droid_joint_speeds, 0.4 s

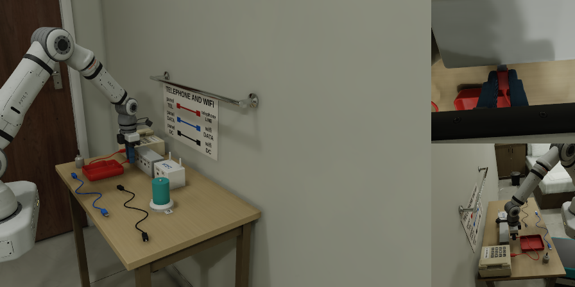R joints -35 37 100 0 43 21, 509 315 48, 0 0 -100, 25 -97 0, 14. Torso joints 373. Base. Camera 327 -1073 598, 35 88 -33, 93 -37 1

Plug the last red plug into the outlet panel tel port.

[0.02, 0.04, -0.07, 0.00, 0.03, -0.02, 1.00, 0.000, 0.000, 0.000, 0.000]
